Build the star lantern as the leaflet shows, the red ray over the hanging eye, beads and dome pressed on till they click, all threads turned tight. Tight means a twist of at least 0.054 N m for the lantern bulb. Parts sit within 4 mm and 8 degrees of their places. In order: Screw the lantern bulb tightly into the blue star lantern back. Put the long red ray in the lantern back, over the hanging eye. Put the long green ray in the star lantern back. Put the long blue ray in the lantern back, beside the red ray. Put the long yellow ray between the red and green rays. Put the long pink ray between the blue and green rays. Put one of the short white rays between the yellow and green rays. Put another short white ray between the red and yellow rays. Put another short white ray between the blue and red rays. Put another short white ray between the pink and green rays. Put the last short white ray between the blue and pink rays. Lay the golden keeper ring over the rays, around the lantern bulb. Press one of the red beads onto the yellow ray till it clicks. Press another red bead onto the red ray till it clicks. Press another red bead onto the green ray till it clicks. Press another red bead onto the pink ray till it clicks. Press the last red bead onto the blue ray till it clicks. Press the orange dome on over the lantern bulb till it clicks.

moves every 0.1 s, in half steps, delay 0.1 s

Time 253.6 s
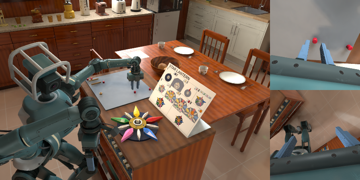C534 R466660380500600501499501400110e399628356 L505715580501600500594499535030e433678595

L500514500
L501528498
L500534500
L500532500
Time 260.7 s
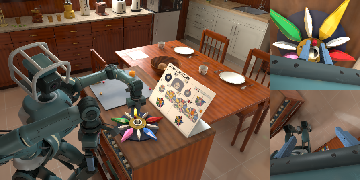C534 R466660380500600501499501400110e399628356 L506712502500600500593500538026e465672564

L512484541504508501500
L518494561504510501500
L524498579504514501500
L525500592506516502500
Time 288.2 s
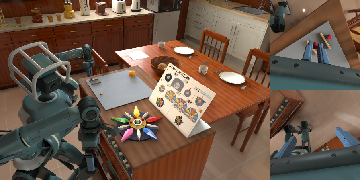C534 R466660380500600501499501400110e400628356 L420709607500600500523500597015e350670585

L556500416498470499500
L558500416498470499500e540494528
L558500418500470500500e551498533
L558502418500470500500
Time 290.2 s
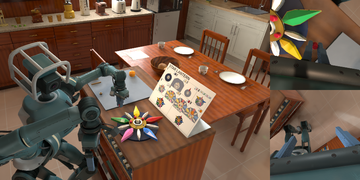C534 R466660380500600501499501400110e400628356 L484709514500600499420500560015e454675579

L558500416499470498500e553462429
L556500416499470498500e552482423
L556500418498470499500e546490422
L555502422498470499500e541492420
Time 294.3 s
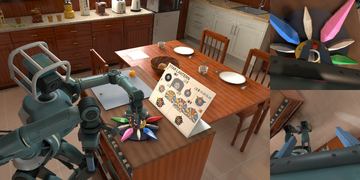C534 R466660380500600501499501400110e400628356 L507717482501600498403501524026e472672549

L493460509500504500500
L485470523500510500500
L477486539502518501500
L465496561502528501500
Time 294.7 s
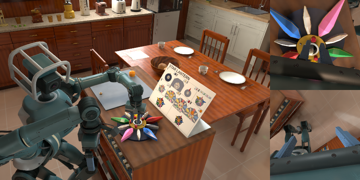C534 R466660380500600501499501400110e400628356 L504710485501600498404501529026e470669553

L455498575500534500500
L448500585499538502500
L445502588501540502500
L444502590502542501500
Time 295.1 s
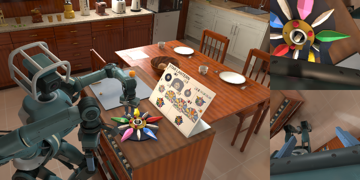C534 R466660380500600501499501400110e400628356 L494710502500600499416501554026e460672571

L444500590500542500500
L444500590499540502500
L444500590501540502500
L442500590501542502500
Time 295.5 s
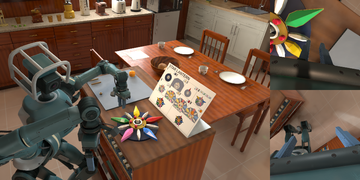C534 R466660380500600501499501400110e400628356 L481710522501600499437501577026e443675588

L444500590501542502500
L444500590502540501500
L444500590502540501500
L444500590499542502500
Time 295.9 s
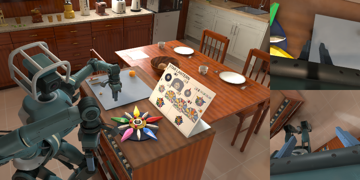C534 R466660380500600501499501400110e400628356 L469710542501600500464501593026e421679600

L444500590499542502500
L444500590502542501500
L445500588502542501500
Re502500501 L445500588499540502500e397520497
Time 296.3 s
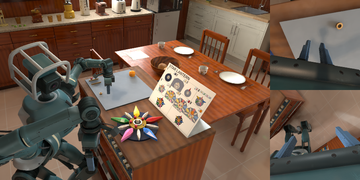C534 R466660380500600501499501400110e400628356 L456710563501600500495500600026e395681603

L444500590499540502500e403518490
L445500588500542500500e403502482
Re499498498 L445500588500542500500e404482473
L444500590500542500500e411468467
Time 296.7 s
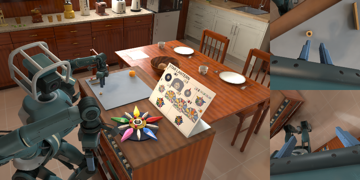C534 R466660380500600501499501400110e400628356 L443710583500600499526501596026e373682599

L444500590502542501500e423458464
L445500588502542501500e433452463
L445500588500542500500e447450465
L446502589500542500500e458462470
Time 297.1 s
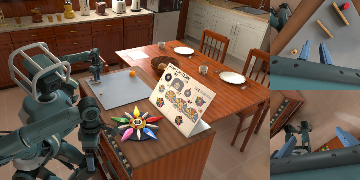C534 R466659380500600501499501400110e400628356 L431710603500600500555500583026e358672591

L448506585500540500500e474486480
L455514575500536500500
L463522560500528500500
L474524541502520501500
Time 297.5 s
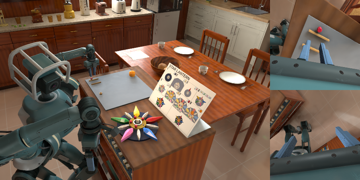C534 R466660380500600501499501400110e400628356 L420712621500600499576500564026e353671588

L485518523502512501500
L495510509
L499502502
hold
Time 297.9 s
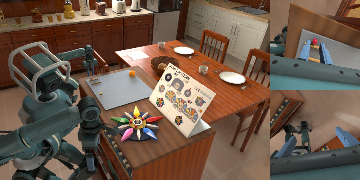C534 R466660380500600501499501400110e400628356 L417715625500600500581500559026e353671587

L500500500
L500504500500500500504
L500514500
L500526500
L500534500
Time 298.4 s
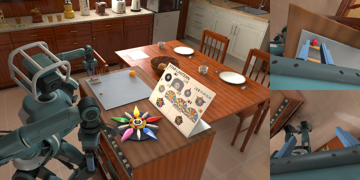C534 R466660380500600501499501400110e400628356 L417717625500600500581500559030e353672587

L502532501
L500524500
L501514498
hold
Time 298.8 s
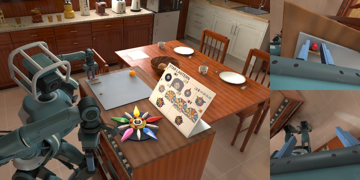C534 R466660380500600501499501400110e400628356 L417724625500600500581500559030e352672587

hold
hold
L500500500501500498470
hold
hold
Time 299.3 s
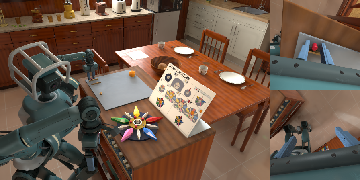C534 R466660380500600501499501400110e400628356 L417724625501600500581499559022e352672587

hold
hold
hold
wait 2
L500490500
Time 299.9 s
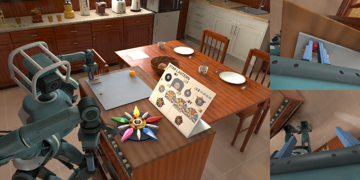C534 R466660380500600501499501400110e400628356 L417724625501600500581499559015e352672587

L500476500
L500458500e505500504
L504444495500504500500
L513446483498510499500
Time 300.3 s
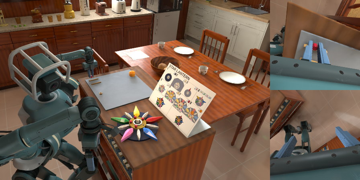C534 R466660380500600501499501400110e400628356 L417715625501600501582499558015e352672587

L523456469498518501500e512474503
L536474452499528502500e512474503
L547490436500536500500e515484506
L553498427500542500500e521500514
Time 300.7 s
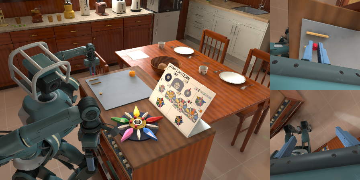C534 R466660380500600501499501400110e400628356 L425709614500600500592500540015e355667588

L559500421498544499500e532520526
L560500417498546499500e542524530
L560500417500548500500
L560500419500546500500
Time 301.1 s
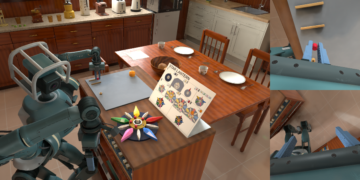C534 R466660380500600501499501400110e400628356 L438709596500600500600500505015e365671594

L560502419498546499500
L560502417498546499500
L560500417498546499500
L560500417498546499500
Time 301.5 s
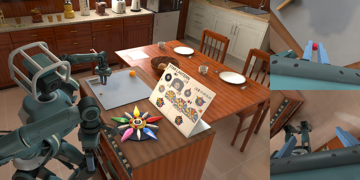C534 R466660380500600501499501400110e400628356 L452709578500600500595500470015e383674601

L562500418500548500500
L562500418501548498500
L560502419499546498500
L558502418500546500500
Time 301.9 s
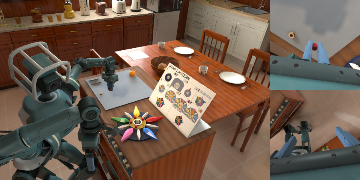C534 R466660380500600501499501400110e400628356 L465709559501600500578499437015e410683602

L560500417500546500500e621522469
L562500418498546499500e606498461
L560500417498546499500e595482458
Re498500499 L560500417501548498500e583472454
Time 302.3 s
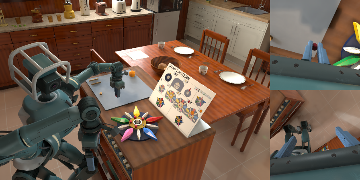C534 R466660380500600501499501400110e400628356 L479709540500600499551499414015e435684594

L560500417501548498500e576464450
L560500417498546499500e568460448
L560500417498546499500e563458443
L560500417499546498500e561466436
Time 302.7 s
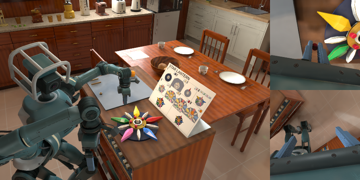C534 R466660380500600501499501400110e400628356 L492709522500600500516500401015e452675582

L560502417499546498500e559472429
L560502417498548499500e554474426
L560500419498548499500
L560500419499546498500
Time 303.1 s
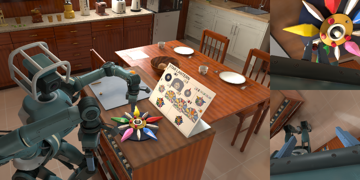C534 R466660380500600501499501400110e400628356 L505708503500600500480500402015e464670565

L559504421499544498500
L550508431499538498500
L540510447498530499500
L528510464500522500500
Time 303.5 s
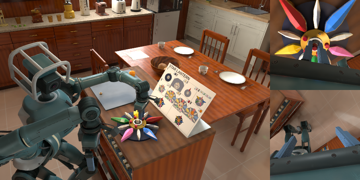C534 R466660380500600501499501400110e400628356 L516710488501600499452500412015e472670548

L516510480500512500500
L507508491
L502504499498502499500
hold
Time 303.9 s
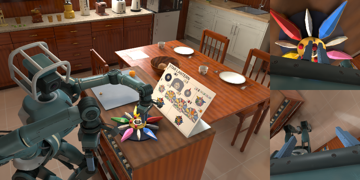C534 R466660380500600501499501400110e400628356 L519711485501600499447500415015e473671544

hold
L500510500
L500522500502500501500
L500528500
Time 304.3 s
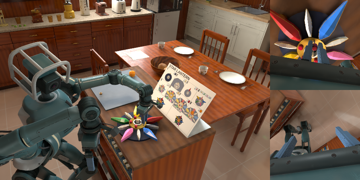C534 R466660380500600501499501400110e400628356 L519713485501600500447500415015e473672544

L500528500
L499524502
L499520502
L498520499
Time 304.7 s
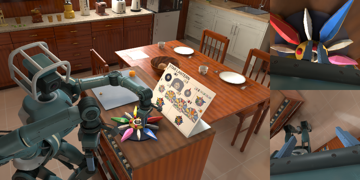C534 R466660380500600501499501400110e400628356 L519718486501600500447501415015e473674545

L498522499
L498528499500500500500
L498530499
L498528499
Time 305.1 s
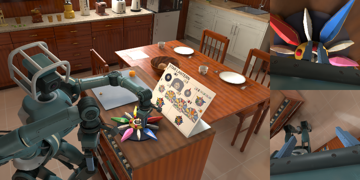C534 R466660380500600501499501400110e400628356 L519719486503600499447501415015e473675545

hold
hold
L498514499
L498504499
L498498499499500502500
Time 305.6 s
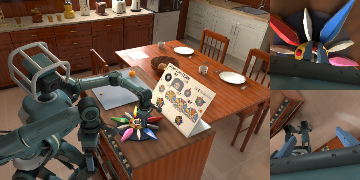C534 R466660380500600501499501400110e400628356 L519719486502600500447501415015e473675545

L498496499
L498494499
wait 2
L498494499500500500511
hold
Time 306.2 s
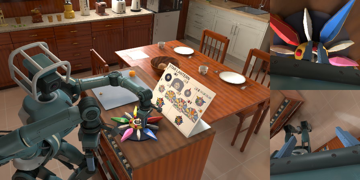C534 R466660380500600501499501400110e400628356 L519719485501600499447500415015e473674545

hold
hold
L500494500
L500480500
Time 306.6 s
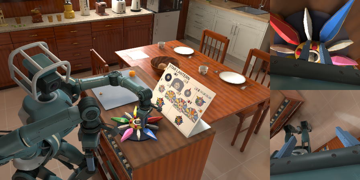C534 R466660380500600501499501400110e400628356 L519718486501600499447500415026e473674545

L500470500
L500470500
L500478500
hold
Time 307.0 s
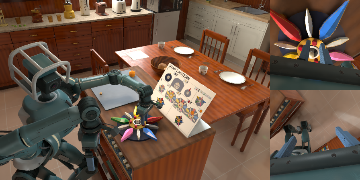C534 R466660380500600501499501400110e400628356 L519712486501600499447500415026e473671545

hold
hold
L499496510500498500540
L498490522500494500540
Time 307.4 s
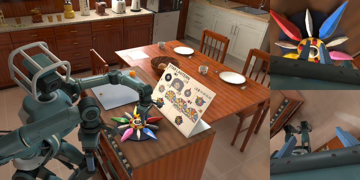C534 R466660380500600501499501400110e400628356 L519711486501600499447500415031e473671545

L497490543501488498537
L494492561499484498500
L490496580499478498500
L488498596499474498500
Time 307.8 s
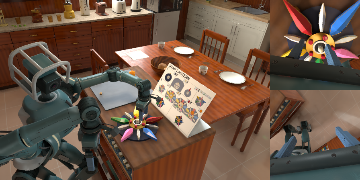C534 R466660380500600501499501400110e400628356 L517709499503600499459500409067e468671557

L488500603499474498500
L488500603499474498500e455500575
L488500603501472496500
L488500603501472496500
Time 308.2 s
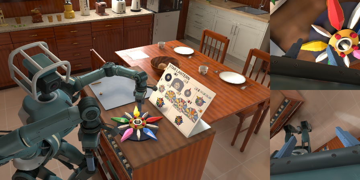C534 R466660380500600501499501400110e400628356 L514709522507600499478500402068e458672574

L488502603499474498500
L488500603499474498500
L488500603501472496500
L488500603501472496500
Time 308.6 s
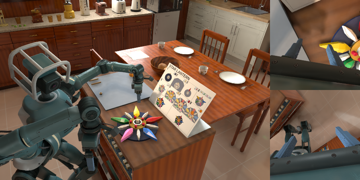C534 R466660380500600501499501400110e400628356 L512709545510600500499500400068e446674586

L488500603501474496500
L488500603501474496500
L488500605501472496500
L486500604501472496500
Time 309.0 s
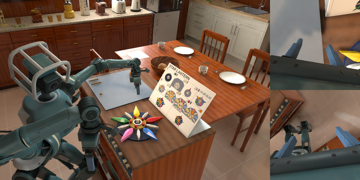C534 R466660380500600501499501400110e400628356 L509709569512599502520500402068e435676594

L488500603503474497500
L488500603503474497500
L488500603501472496500
L488500603501472496500
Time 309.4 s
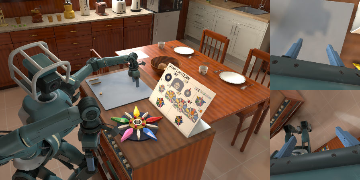C534 R466660380500600501499501400110e400628356 L506709592514599506540500409068e427677597

L488500605503474497500e479494507
L488500605503474497500
L486498604503472497500
L486500602503472497500
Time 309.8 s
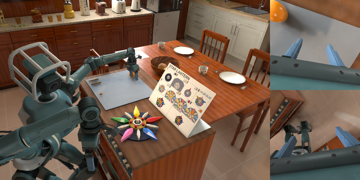C534 R466660380500600501499501400110e400628356 L503709615515598510559500419068e424677598

L489500601503474497500
L490500597503474497500
L491500585503478497500
L494502569505482497500
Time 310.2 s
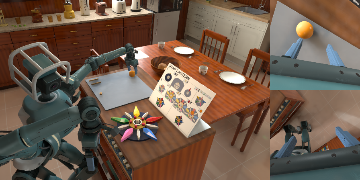C534 R466660380500600501499501400110e400628356 L500709637514598514573499432068e427676597

L496502545504488499500
L499502527502494501500
L501500511
hold
